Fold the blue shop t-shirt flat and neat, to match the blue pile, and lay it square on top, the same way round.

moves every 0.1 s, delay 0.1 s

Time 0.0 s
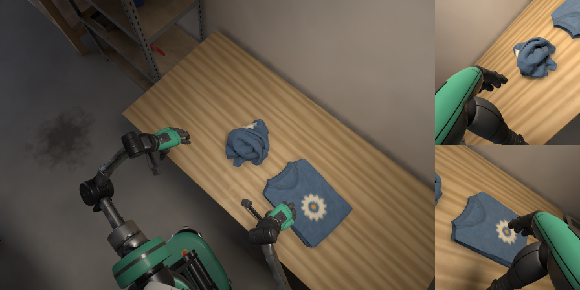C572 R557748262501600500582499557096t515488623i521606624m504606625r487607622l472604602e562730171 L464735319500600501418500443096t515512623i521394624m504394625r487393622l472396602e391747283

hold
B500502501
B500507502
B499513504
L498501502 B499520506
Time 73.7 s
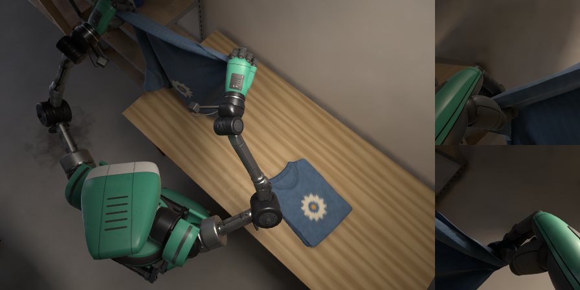C572 R520662367519550585510413549000t517549620i521562627m504557626r488549622l472552609e544719264 L438662410558549565467587464000t517461625i522448626m504453625r488453622l472451609e350726352

hold
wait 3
R502499499 L502500497
R504500499500500501500 L505500493
R508501499500501501500 L509500489
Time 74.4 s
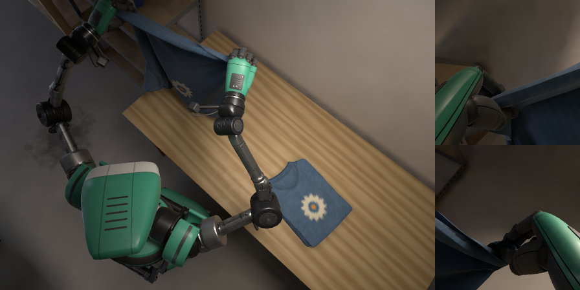C572 R520662367519550585510413549000t517549620i521562627m504557626r488549622l472552609e544719264 L438662410558549565467587464000t517461625i522448626m504453625r488453622l472451609e350726352

R511501498501501502500 L512500486500499500500
R513501498501502502500 L515501483
R514502498501502502500 L517502480499499501500
R515502498501502502500 L518502479499499501500
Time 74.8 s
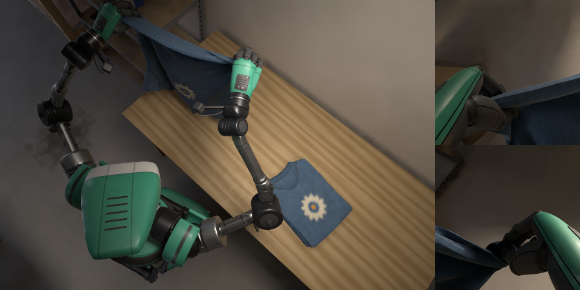C572 R524662367519550585513413548000t517549620i521562627m504557626r488549622l472552609e545720263 L443663404558549565467587463000t517461625i522448626m504453625r488453622l472451609e352725353

R515502498501501502500 L518501479
R515502498501501503500 L517501480500499500500
R515502499501502503500 L517502480499499501500e508491500
R515501498 L518502480499499501500
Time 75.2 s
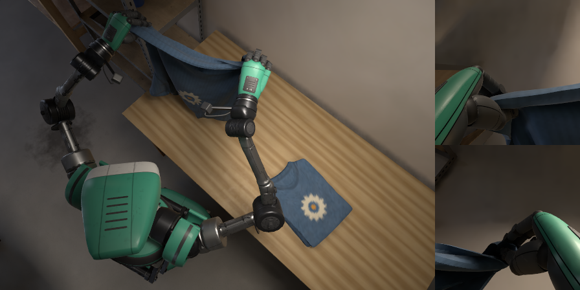C572 R530664366519549585517413547000t517549620i521562627m504557626r488549622l472552609e546722261 L450664396556550566467586462000t517461625i522448626m504453625r488453622l472451609e355723354

R515501498500502502500 L517501479
R515502498501502503500 L518502479500499500500
R515502499 L517502480499498500500
R515502499501501502500 L518502480
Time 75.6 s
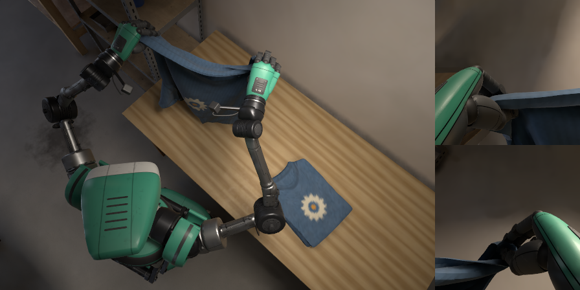C572 R537664366520549585522413545000t517549620i521562627m504557626r488549622l472552609e547723259 L457665388555551566467586461000t517461625i522448626m504453625r488453622l472451609e359720354

R515502498501502503500 L518501480500499501500
R515502498501502503500 L517501480500499501500
R515501498501502502500 L517501479e513489498
R515501498501502502500 L517501479499499500500e513488497
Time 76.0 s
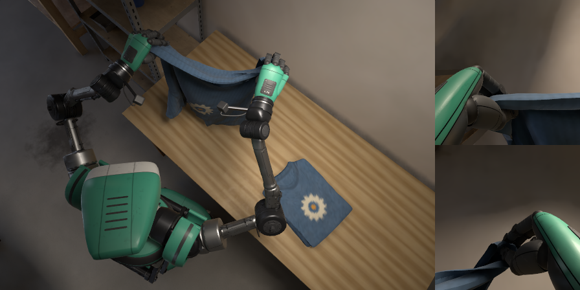C572 R543665365520549585526414543000t517549620i521562627m504557626r488549622l472552609e548725258 L464666380553552567467585459000t517461625i522448626m504453625r488453622l472451609e365717354

R515502498501501502500 L517501480
R515502498501501502500 L517501480500499501500
R515502498501502502500 L518502480500499501500
R514502498501502503500 L518502480
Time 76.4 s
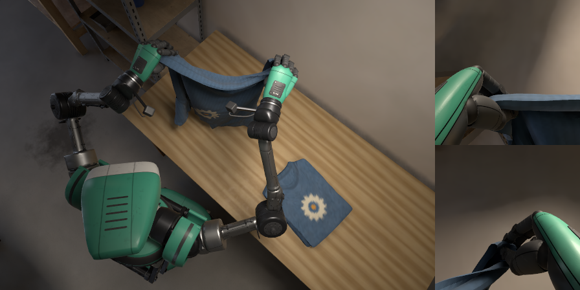C572 R549666365520548585529414542000t517549620i521562627m504557626r488549622l472552609e549726257 L471666372552553567467585458000t517461625i522448626m504453625r488453622l472451609e371712353

R514502498501502503500 L517502480499499500500
R515501499 L517501479
R515501499501502502500 L517501479499499500500e517487493
R515502498501502503500 L517501480499498501500
